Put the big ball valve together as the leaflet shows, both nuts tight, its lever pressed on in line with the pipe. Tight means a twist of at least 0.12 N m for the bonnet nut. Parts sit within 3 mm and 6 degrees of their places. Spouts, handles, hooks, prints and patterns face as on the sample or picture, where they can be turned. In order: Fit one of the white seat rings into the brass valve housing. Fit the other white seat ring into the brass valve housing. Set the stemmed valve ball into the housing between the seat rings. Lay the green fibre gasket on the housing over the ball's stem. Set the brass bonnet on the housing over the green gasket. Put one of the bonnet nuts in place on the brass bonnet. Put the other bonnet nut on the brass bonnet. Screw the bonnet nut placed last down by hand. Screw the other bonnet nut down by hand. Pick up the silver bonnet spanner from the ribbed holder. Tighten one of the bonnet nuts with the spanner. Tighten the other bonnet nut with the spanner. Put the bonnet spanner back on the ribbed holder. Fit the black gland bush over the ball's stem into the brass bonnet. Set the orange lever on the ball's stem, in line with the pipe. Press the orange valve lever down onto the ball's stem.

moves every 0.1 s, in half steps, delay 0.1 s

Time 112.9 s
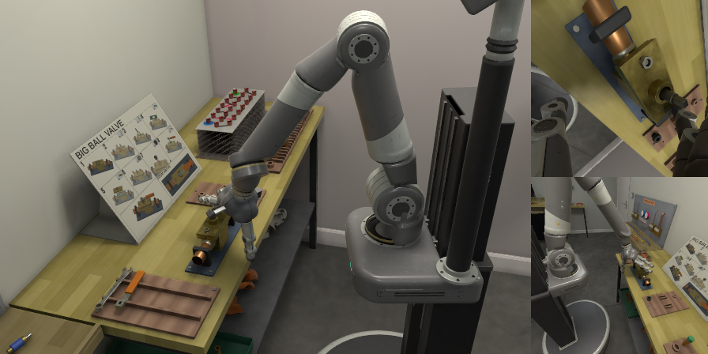C531 R466720539478593531446462575152t500407676i530625657m500594677r470624657e544580508

R533498481m500494503
R511498466m500494503
R487500461m500495502
R466500478m500498500
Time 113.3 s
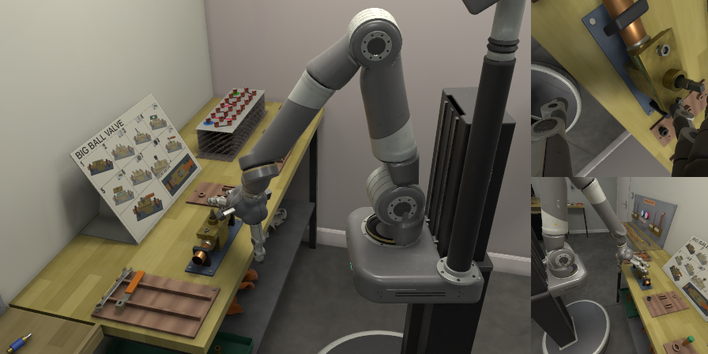C531 R471719534478592531447462576152t500407676i530625657m500591679r470624657e549579508

R459502501
R472504523
R494504538m500501500
R515500535
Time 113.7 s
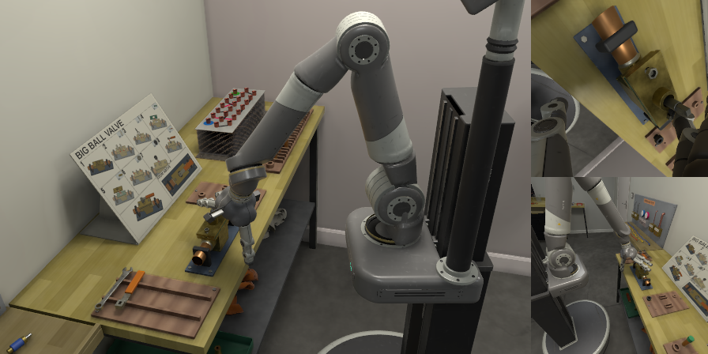C531 R464720535478592531446462575152t500407676i530625657m500589678r470624657e543580507

R532502523
R540500502
R536498482
R512498465m500494502
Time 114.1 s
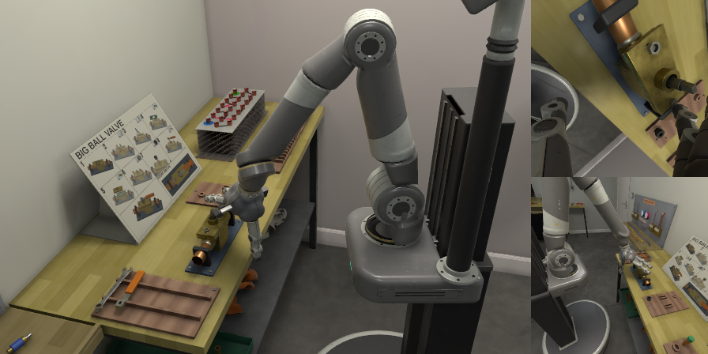C531 R470719538478593531447462576152t500407676i530625657m500594677r470624657e547579508

R487500461
R466502478m500499500
R459502501
R472502523
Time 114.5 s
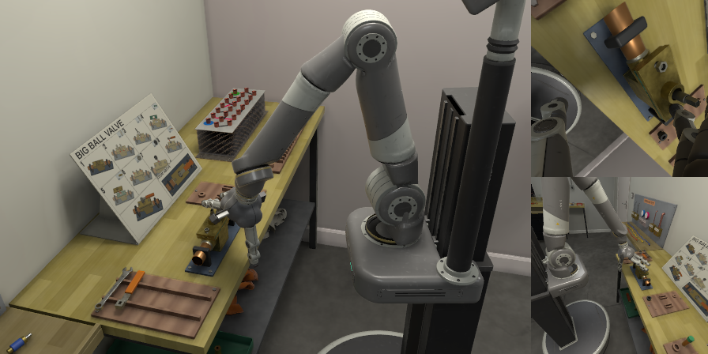C531 R466719533478592531447462576152t500407676i530625657m500590678r470624657e546579507

R496502537m500501500
R517500534
R531502522
R538500501m500497501
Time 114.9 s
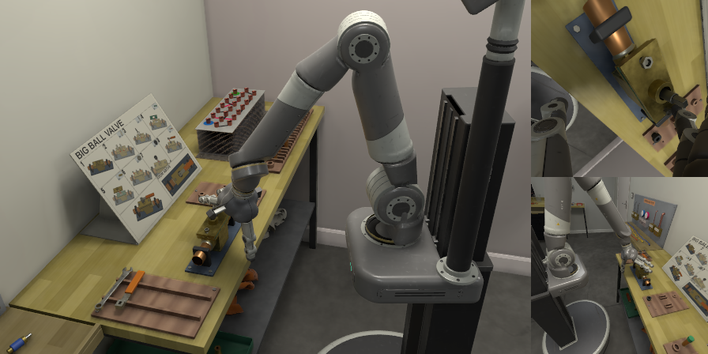C531 R466720539478593531446462575152t500407676i530625657m500594677r470624657e544580508

R536498482
R512498465m500494503
R487500461m500496502
R465500479m500499500
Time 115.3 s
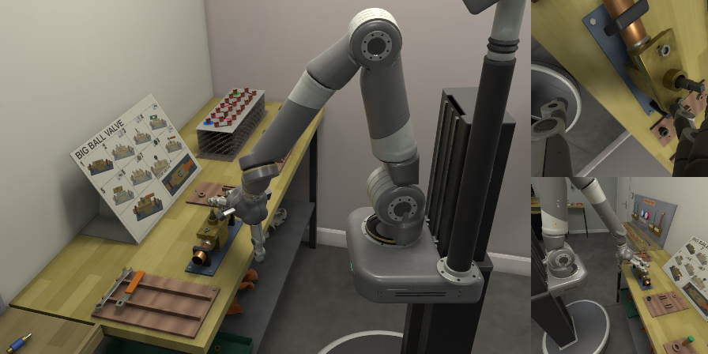C531 R471719534478592531447462576152t500407676i530625657m500590678r470624657e549579508

R459502501
R473504522m500501500
R494502538m500501500
R515500535
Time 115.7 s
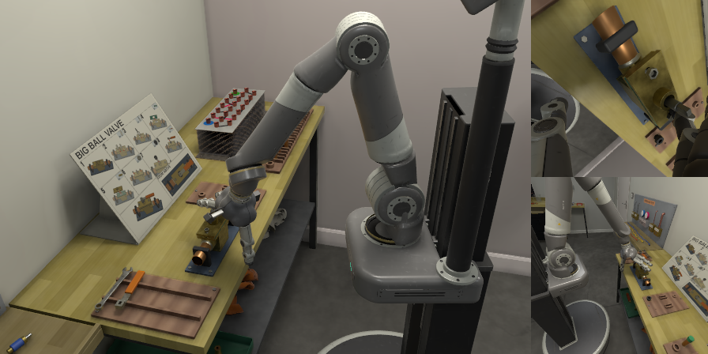C531 R464720535478593531446462575152t500407676i530625657m500591678r470624657e543580507

R528500525
R525494516
R508486509m500496501
R488472503
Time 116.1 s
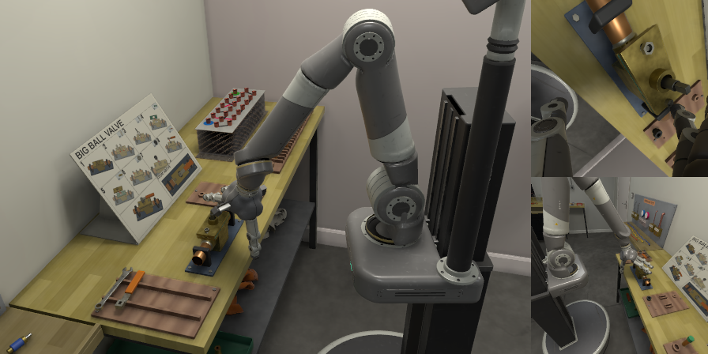C531 R468719540478593531447462576152t500407676i530625657m500591678r470624657e546579509

R478464494m500499500
R484476493m500501500
hold
R498500501
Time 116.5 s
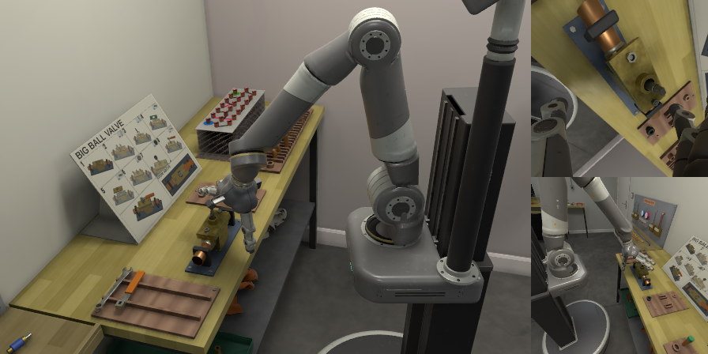C531 R465713540478593531447462576152t500407676i530625657m500590678r470624657e549579509

hold
hold
hold
R495508496
R491514489
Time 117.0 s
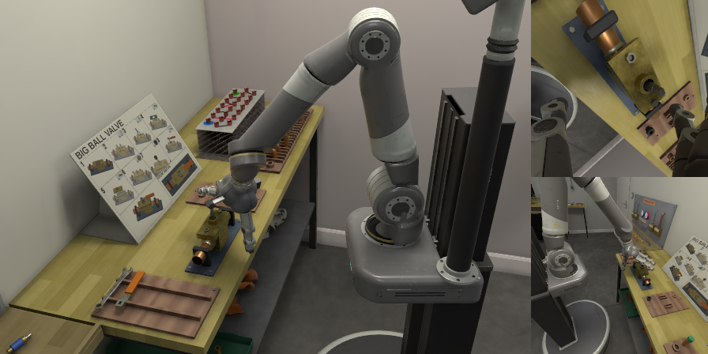C531 R465713540478593531447462576152t500407676i530625657m500591678r470624657e549579509

R489518485
R490518487
R496516493
R506516499
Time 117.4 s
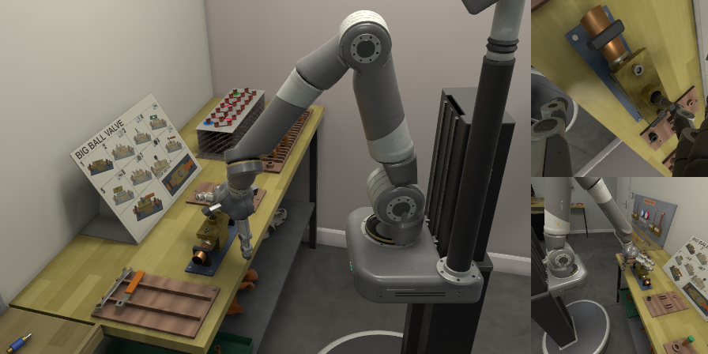C531 R463717537478593531447462576152t500407676i530625657m500591678r470624657e544580508

R525512511
R536508519
R541502504
R537500484m500496502
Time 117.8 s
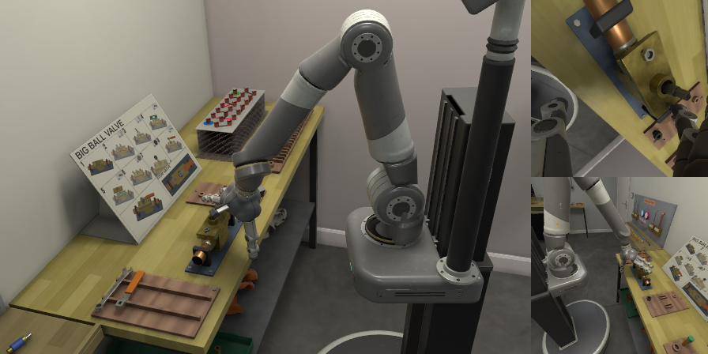C531 R468720539478593531447462576152t500407676i530625657m500594677r470624657e545580508

R512498465m500495502
R485500462
R465502479m500499500
R459502501m500501500
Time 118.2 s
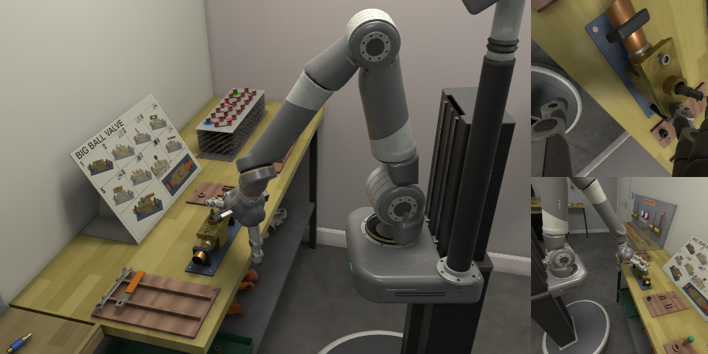C531 R469719533478592531447462576152t500407676i530625657m500590678r470624657e548579507

R472502523
R494502538
R516500532m500499500
R533500521
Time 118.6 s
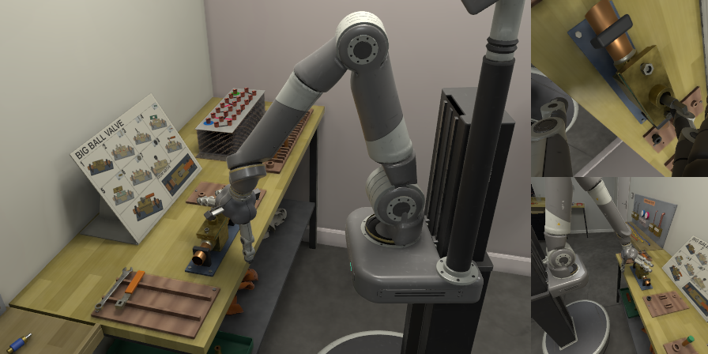C531 R465720538478593531446462575152t500407676i530625657m500592678r470624657e543580508

R538500501
R536498482m500495502
R512498465m500494502
R487500461
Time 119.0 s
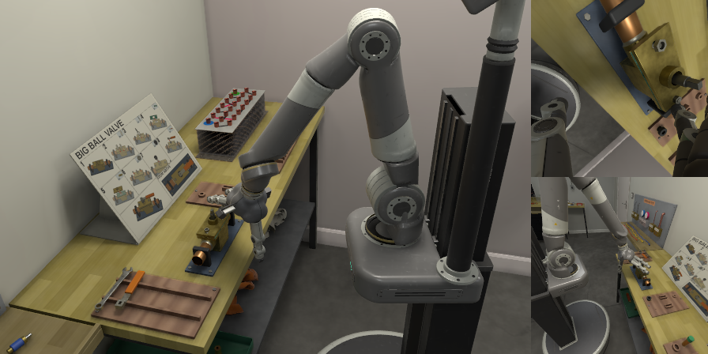C531 R472719536478592531447462576152t500407676i530625657m500591678r470624657e548579508

R465502479m500500501
R459502501m500501500
R470502524
R491506540m500504498
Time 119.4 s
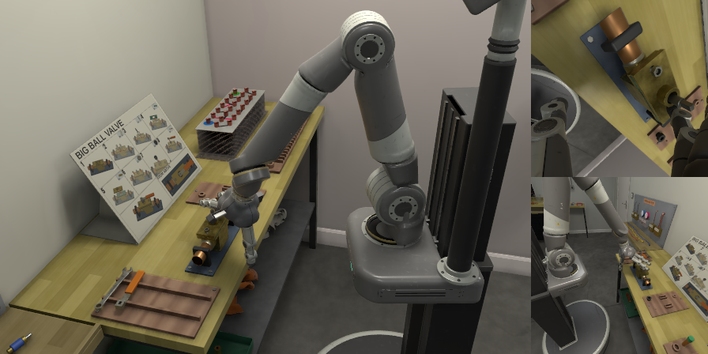C531 R465719533478592532447461576152t500407676i530625657m500588679r470624657e544580507

R514502533
R534500522
R539500503
R534498483m500496502
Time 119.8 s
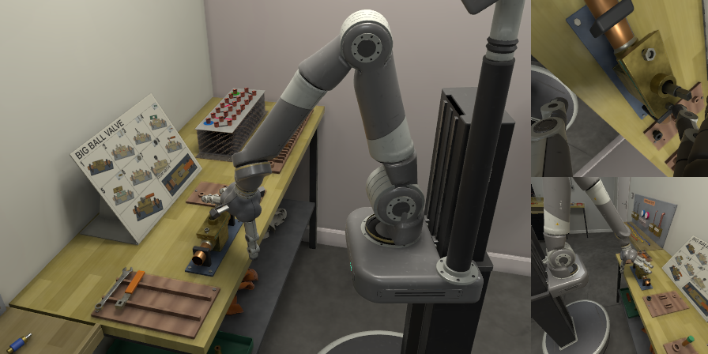C531 R468720539478593531446462575152t500407676i530625657m500594676r470624657e545580508

R512498465m500495502
R487500461
R465500479m500499501
R459502501m500501500
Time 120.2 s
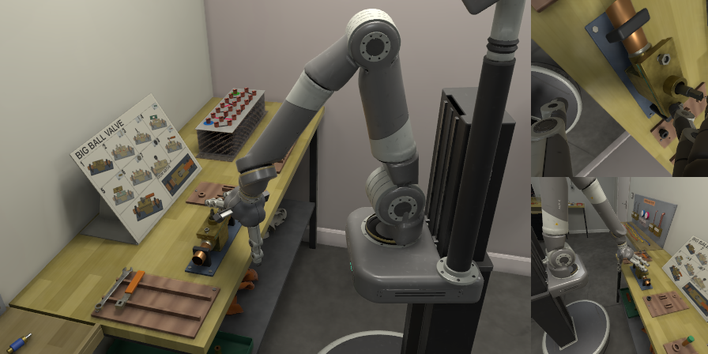C531 R469719533478592531447462576152t500407676i530625657m500590678r470624657e548579507

R474502524
R496502537
R514500533
R527500524m500499500
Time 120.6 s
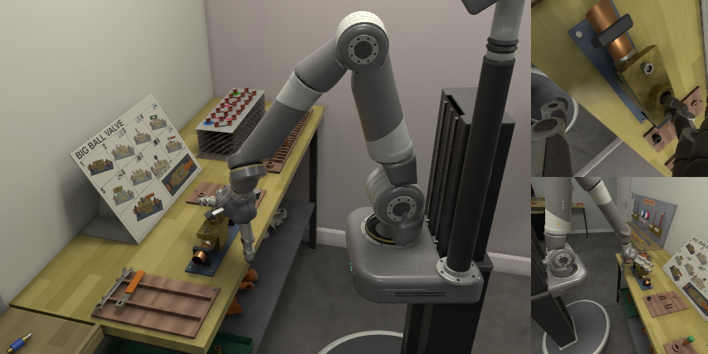C531 R465720538478593531446462575152t500407676i530625657m500592678r470624657e543580508

R523494517m500497501
R508486509m500496501
R489474502m500498501
R478464494
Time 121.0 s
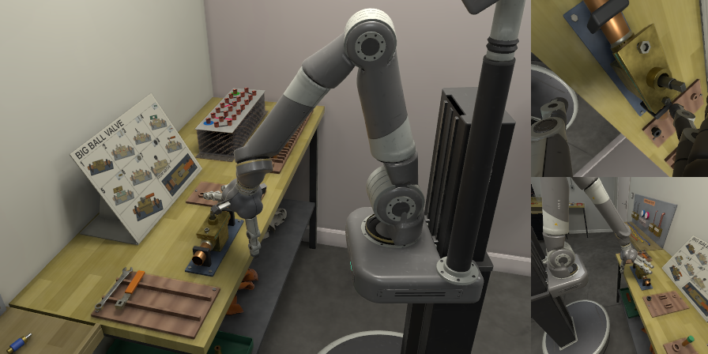C531 R468717541478593531447462576152t500407676i530625657m500590678r470624657e547579509

R483474494m500501500
hold
hold
hold
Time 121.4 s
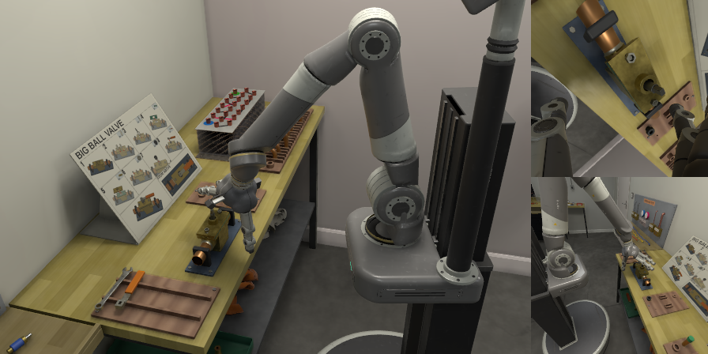C531 R465713540478593531447462576152t500407676i530625657m500591678r470624657e549579509

R500492500500494500500
R502482499500484500500
R502482496500468500500
R504488495500452500500
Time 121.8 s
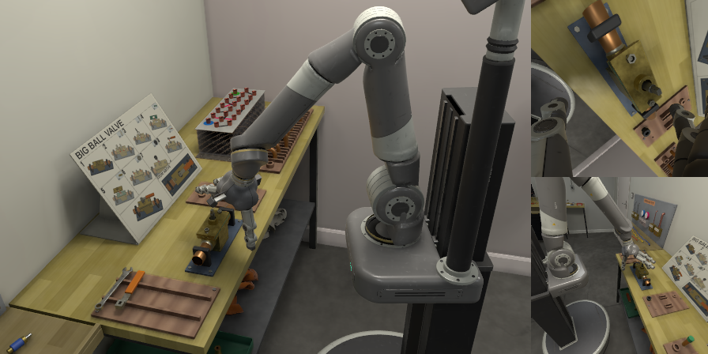C531 R465711539476593529440462570152t500407676i530625657m500591678r470624657e551578509

R502492496500450500500
R502494496500456500500
R501496495500458500500
R502498496500460500500
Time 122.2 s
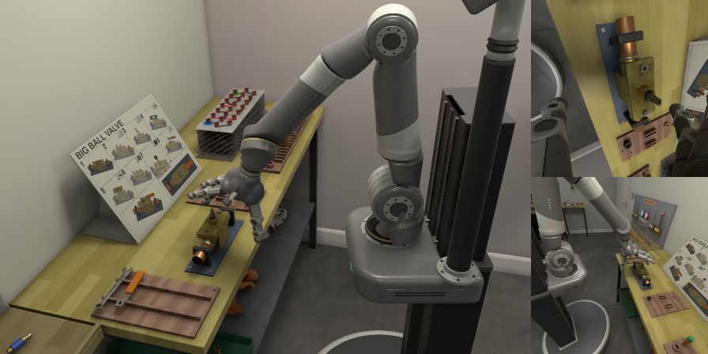C531 R465709538467593519419462544152t500407676i530625657m500591678r470624657e558577509

R502498496499462498500
R502500496499462498500
R501500497500462500500
R502500496500462500500
